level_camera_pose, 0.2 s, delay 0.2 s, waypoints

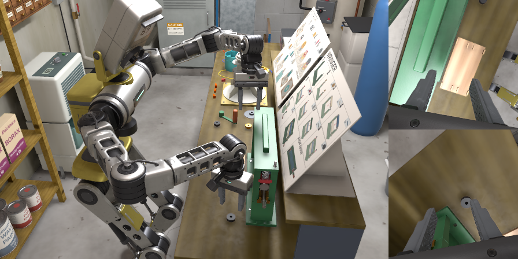R 86 815 787, 2 100 0, -87 2 50, 50. L 168 660 1091, -2 97 -22, -100 -2 1, 50. Base. Camera 949, -2 57 82, 100 3 0
R521704447502600500413502550050 L542665523498597478400498501050 B500500500

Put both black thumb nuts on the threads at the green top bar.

R522715455502600501439501580050 L537672538498598481401495484050
